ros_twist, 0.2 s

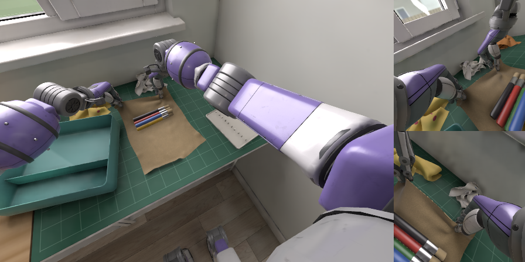R 685 -79 26, -22 4 -97, 94 29 -20, 0, tips 14 42 125, 21 50 126, 4 52 126, -13 47 122. L 658 89 68, 15 -23 -96, -93 30 -21, 0, tips 20 -42 126, 22 -54 127, 6 -41 122, -13 -47 122. Base. Head -23 56. Camera 152 -28 500, 51 -22 -83, -40 -92 0

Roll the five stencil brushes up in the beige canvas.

right_twist: {linear: {x: -0.024, y: -0.007, z: 0.042}, angular: {x: 0.07, y: -0.25, z: -0.02}}
right_gripper: {position: 0.000}
right_thumb: {thumb_x: 0.000, thumb_y: 0.000, thumb_z: 0.000}
right_index: {index_x: 0.000, index_y: 0.000, index_z: 0.000}
right_middle: {middle_x: 0.000, middle_y: 0.000, middle_z: 0.000}
right_ring: {ring_x: 0.000, ring_y: 0.000, ring_z: 0.000}
left_twist: {linear: {x: -0.019, y: -0.004, z: 0.000}, angular: {x: 0.00, y: 0.00, z: 0.15}}
left_gripper: {position: 0.000}
left_thumb: {thumb_x: 0.000, thumb_y: 0.000, thumb_z: 0.000}
left_index: {index_x: 0.000, index_y: 0.000, index_z: 0.000}
left_middle: {middle_x: 0.000, middle_y: 0.000, middle_z: 0.000}
left_ring: {ring_x: 0.000, ring_y: 0.000, ring_z: 0.000}
cmd_vel: {linear: {x: 0.000, y: 0.000}, angular: {z: 0.00}}
head: {pan: 0.00, tilt: 0.00}
